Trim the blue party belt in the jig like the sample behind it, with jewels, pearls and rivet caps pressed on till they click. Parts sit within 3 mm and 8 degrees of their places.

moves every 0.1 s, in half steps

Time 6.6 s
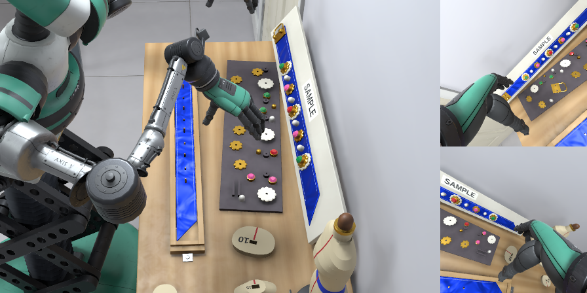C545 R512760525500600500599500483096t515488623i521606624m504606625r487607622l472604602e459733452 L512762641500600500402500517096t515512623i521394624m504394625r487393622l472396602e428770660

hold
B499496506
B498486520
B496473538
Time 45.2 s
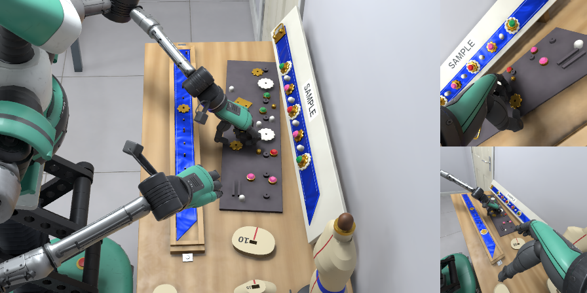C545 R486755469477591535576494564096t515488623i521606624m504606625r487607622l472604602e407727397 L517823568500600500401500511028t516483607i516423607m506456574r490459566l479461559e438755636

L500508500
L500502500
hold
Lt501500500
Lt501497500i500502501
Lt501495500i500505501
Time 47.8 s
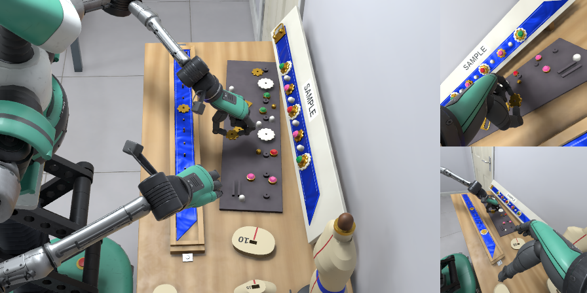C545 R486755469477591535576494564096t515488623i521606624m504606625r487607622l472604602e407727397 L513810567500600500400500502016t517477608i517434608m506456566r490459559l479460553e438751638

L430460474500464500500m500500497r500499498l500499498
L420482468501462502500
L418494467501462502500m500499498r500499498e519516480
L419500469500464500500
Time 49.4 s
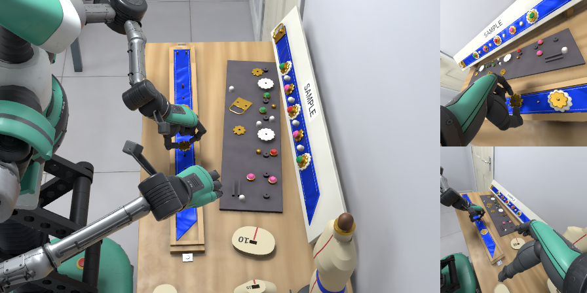C545 R486755469477591535576494564096t515488623i521606624m504606625r487607622l472604602e407727397 L483811556500600500409500459017t517477608i517434608m506455563r490458556l478459551e442760630

L499532504500506500500
L501524502
L498518501
L500512500
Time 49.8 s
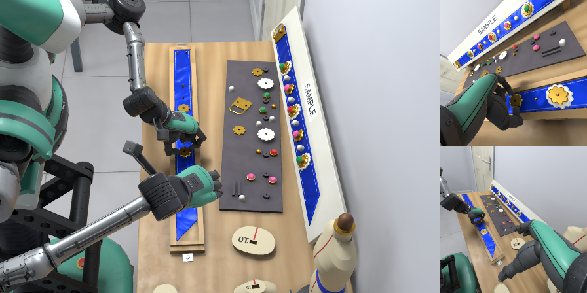C545 R486755469477591535576494564096t515488623i521606624m504606625r487607622l472604602e407727397 L483817557500600500408500461017t517477608i517434608m506455563r490458556l478459551e441761631

L500508500
hold
Lt498494496i502510496r499499500l500499499
hold
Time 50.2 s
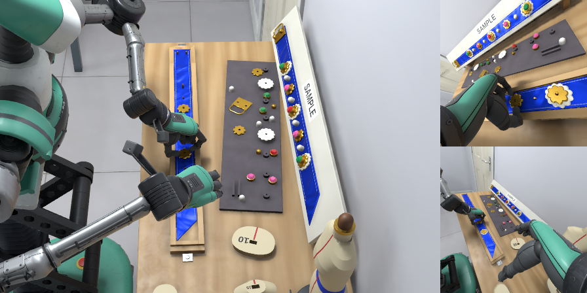C545 R486755469477591535576494564096t515488623i521606624m504606625r487607622l472604602e407727397 L483818557500600500408500461017t517477608i517434608m506455563r490458556l478459551e440761631

hold
L500502500
L500506500
L500508500
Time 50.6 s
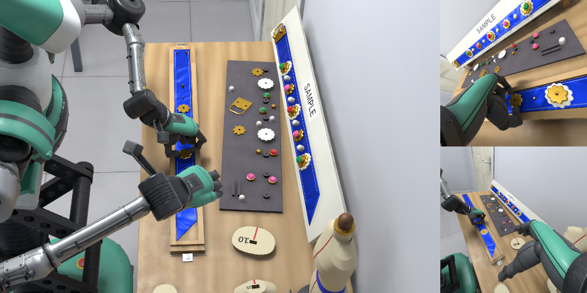C545 R486755469477591535576494564096t515488623i521606624m504606625r487607622l472604602e407727397 L483819557500600500408500461017t516476608i518434609m506455563r490457556l478458551e440762631

L500508500
hold
L498502501
hold
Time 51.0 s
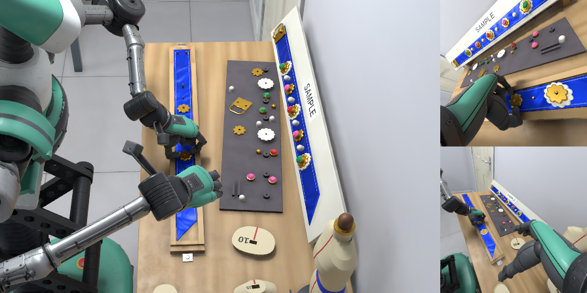C545 R486755469477591535576494564096t515488623i521606624m504606625r487607622l472604602e407727397 L483820557500600500408500461017t516476608i518434609m506455563r490457556l478458551e440762631

hold
Lt499496497i501508496
Lt500499499i501503499
Lt500501500i500499500
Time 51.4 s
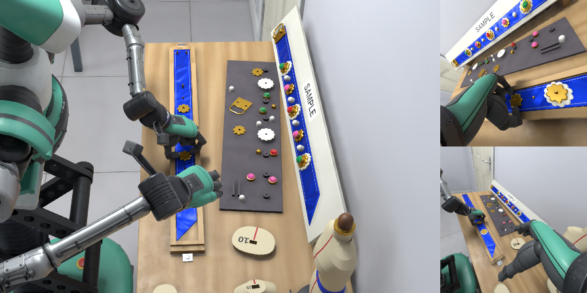C545 R486755469477591535576494564096t515488623i521606624m504606625r487607622l472604602e407727397 L483820557500600500408500461016t516476608i517434609m506455563r490457556l478458551e440762631

Lt500502500
Lt500503500i500497500
Lt499505500i499493500m500501503r500501502l500501502
Lt499509502i499489499m500501506r501503504l500501503
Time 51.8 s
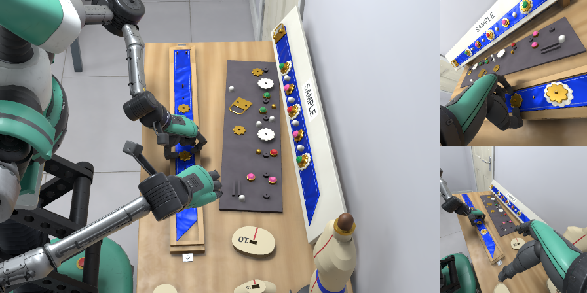C545 R486755469477591535576494564096t515488623i521606624m504606625r487607622l472604602e407727397 L483820557500600500408500461021t516479607i518431609m506455563r490457556l478458551e440762631

Lt498509504i498489501m500500507r500502506l501502506
Lt498508504i498492501m500500506r500501504l501501503
Lt498507504i499498501m500500505
L498504501t499507503m500501504r500500502l500500502
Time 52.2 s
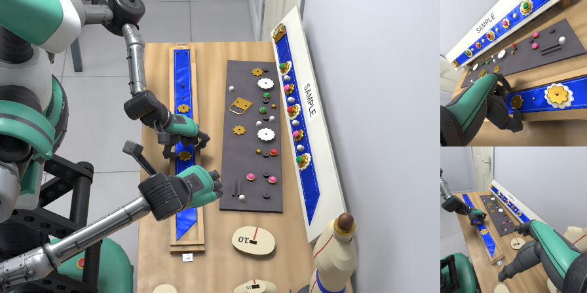C545 R486755469477591535576494564096t515488623i521606624m504606625r487607622l472604602e407727397 L483819557500600500408500461031t514484610i515420609m506456571r490460562l478460556e440762631

Lt499508502
Lt500508502r500500502
Lt500508501r500500502l500500502
L494504500t500508501r500500502
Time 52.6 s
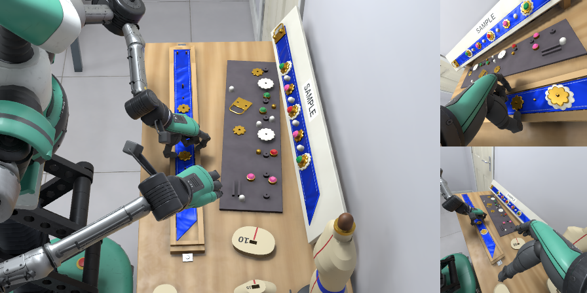C545 R486755469477591535576494564096t515488623i521606624m504606625r487607622l472604602e407727397 L484819557500600500408500461032t514486611i515421609m506457574r490460565l478460558e440762631

L494494500t501509501r500500502
L496480499l501501501
L509460504502494499500t501501500
L523446508500488500500t500493497
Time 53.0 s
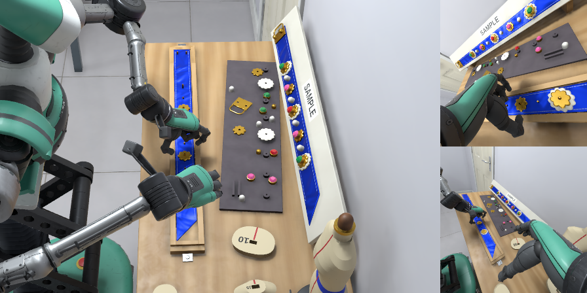C545 R486755469477591535576494564096t515488623i521606624m504606625r487607622l472604602e407727397 L484813558500600500409500459039t515493612i515421609m506457574r490460566l479461560e441761631

L549452519500482500500e520478497
L575466531500476500500t500494497e523478492
L591480537500472500500e523486485
L596492539499470498500e523494479
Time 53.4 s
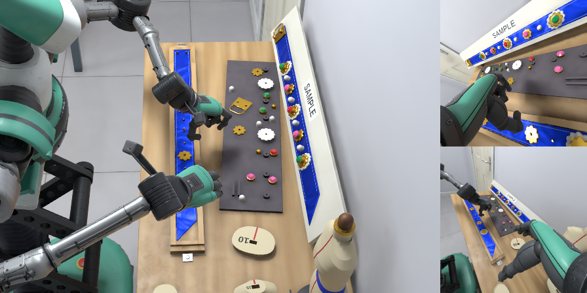C545 R486755469478591535576494564096t515488623i521606624m504606625r487607622l472604602e407727397 L501807564500600500418500443031t515485608i515421609m506457574r490460566l479461560e445757629

L596498539499468498500e528498473
L596500539502468499500e530498467
L596500537502468499500e533496462
L594502538501470498500
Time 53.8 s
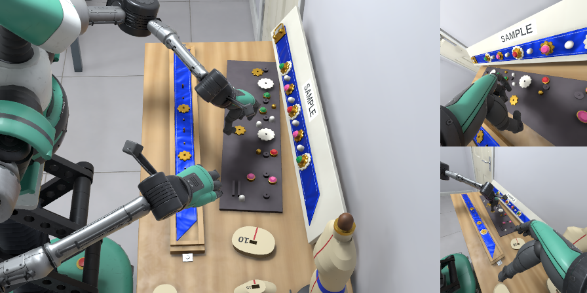C545 R486755469478591535576494564096t515488623i521606624m504606625r487607622l472604602e407727397 L522807572500600501434500425031t515485608i515421609m506457574r490460566l479461560e452756622

L587508536499474498500
L573514531499480498500
L550524521501486498500
L528528511501490498500
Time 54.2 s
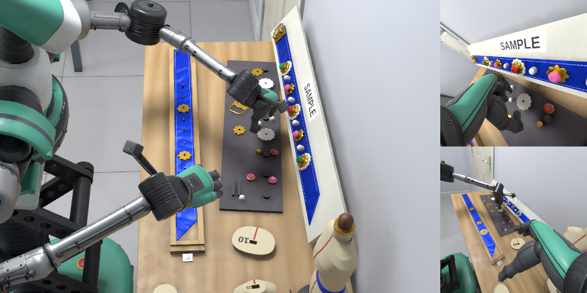C545 R486755469477591535576494564096t515488623i521606624m504606625r487607622l472604602e407727397 L536811577500600501445500417031t515485608i515421609m506457574r490460566l479461560e457757614

L511520503
L502506501
hold
hold
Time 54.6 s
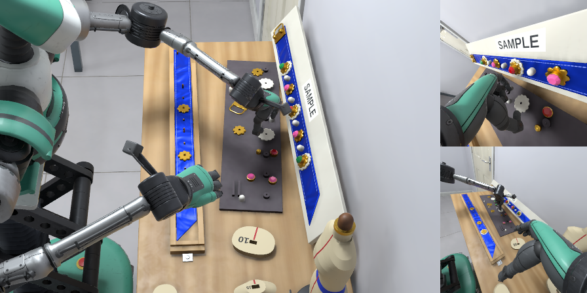C545 R486755469477591535576494564096t515488623i521606624m504606625r487607622l472604602e407727397 L537812578500600501446501416031t515485608i515421609m506457574r490460566l479461560e457757612

L498516501495500489500
L498532501491502482500
L496536501492502486500
L498528501e493506506
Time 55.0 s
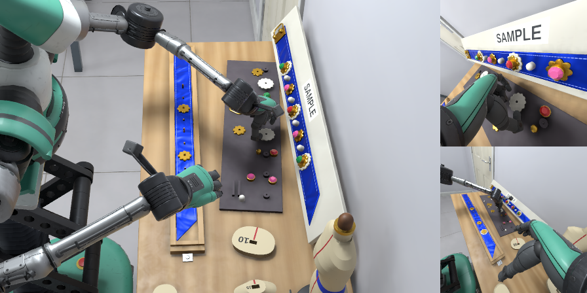C545 R486755469477591535576494564096t515488623i521606624m504606625r487607622l472604602e407727397 L537819577509599495445501417031t515485608i515421609m506457574r490460566l479461560e454761615

L500522500
L500516500
L500508500
hold
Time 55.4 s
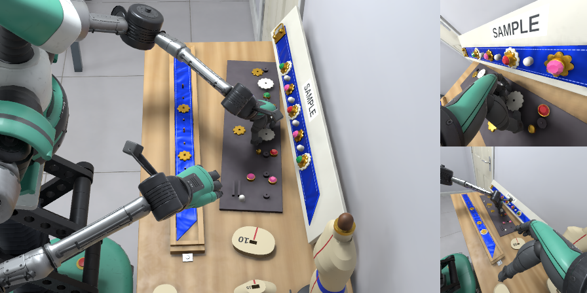C545 R486755469477591535576494564096t515488623i521606624m504606625r487607622l472604602e407727397 L537821577509599495445501417031t515485608i515421609m506457574r490460566l479461560e454761615

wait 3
Lt501495498i501505498
hold
hold
Lt501496500i501505500
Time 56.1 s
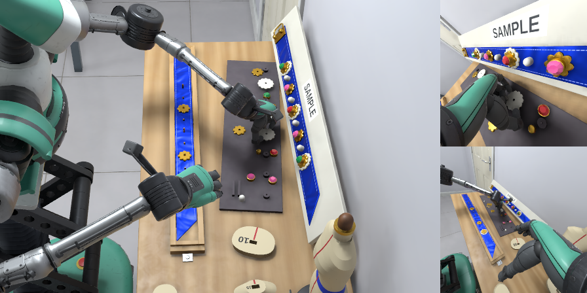C545 R486755469477591535576494564096t515488623i521606624m504606625r487607622l472604602e407727397 L537821577509599495445501417025t516481606i516425608m506457574r490460566l479461560e454761615

Lt500501500
Lt500499500i500501500
Lt500496499i500502499m500500498r500500498l500500498
Lm500500497r500500497
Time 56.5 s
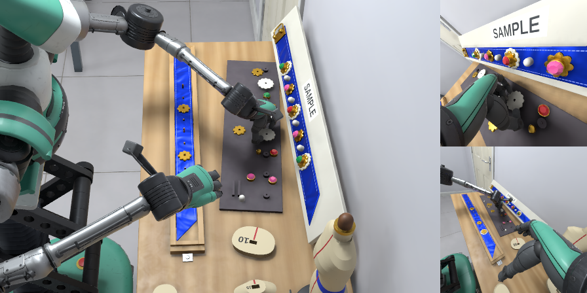C545 R486755469477591535576494564096t515488623i521606624m504606625r487607622l472604602e407727397 L537821577509599495445501417024t516481607i517427608m506457573r490460566l479461559e454761615

L500498500t500495499i500504499l500500497
L500490500i501505499m500500497r500500497
L498474501t501494499m500500497l501499498
L496458501500502500500i501506498r500499497l501499498
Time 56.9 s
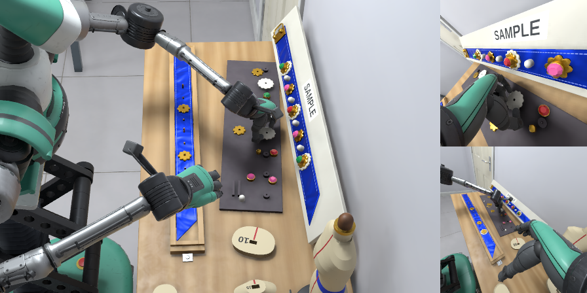C545 R486755469477591535576494564096t515488623i521606624m504606625r487607622l472604602e407727397 L537819577509599495445501417024t516481607i517426608m506457569r490460562l479461556e454760616

L484442500500506500500t501493498i501507497m500500498
L463430500498512501500t501492498i501508497m500499498r500499498l500499498
L436438501498518501500e468474557
L411462502500522500500t500491497i501509497m500499498r500499498l500499498e454480565
